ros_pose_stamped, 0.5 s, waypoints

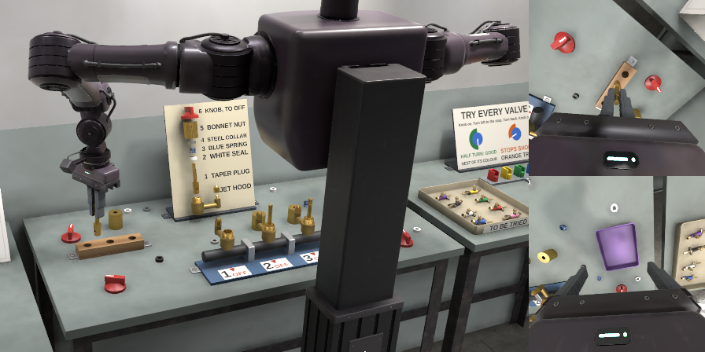R 395 -384 174, 0 0 -100, -10 -100 0, 110. L 410 388 119, 0 0 -100, 88 48 0, 9. Base. Camera -1121 741 896, 82 -42 -40, -43 -90 6
right_pose: {position: {x: 0.3949, y: -0.3844, z: 0.1742}, orientation: {x: 0.999, y: -0.049, z: -0.001, w: 0.001}}
right_gripper: {position: 0.1100}
left_pose: {position: {x: 0.4096, y: 0.3878, z: 0.1192}, orientation: {x: 0.511, y: 0.860, z: 0.001, w: 0.001}}
left_gripper: {position: 0.0088}
base: {forward: 0.0000, left: 0.0000, turn_left: 0.000}

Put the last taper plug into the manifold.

right_pose: {position: {x: 0.3950, y: -0.3850, z: 0.1739}, orientation: {x: 0.999, y: -0.049, z: -0.001, w: 0.001}}
left_pose: {position: {x: 0.3146, y: 0.2108, z: 0.1624}, orientation: {x: 0.595, y: 0.803, z: 0.000, w: 0.002}}
left_gripper: {position: 0.0000}
base: {forward: 0.0002, left: 0.0001, turn_left: 0.000}
